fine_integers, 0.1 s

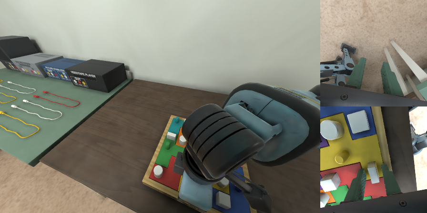R 316 -81 45, 0 1 -100, -91 42 1, 31. L 171 503 113, 0 -1 -100, 96 26 0, 31. Base. Head -3 40. Camera 240 -4 378, 76 -4 -65, -5 -100 0
31603,-8123,4546,-16872,26487,115,3080,17078,50339,11291,19010,24899,-76,3080,0,0,0,-492,7063

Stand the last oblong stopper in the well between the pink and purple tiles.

31792,-8480,6332,-16811,26521,113,3080,17077,50338,11292,19010,24898,-76,3080,0,8,-2,-474,7063
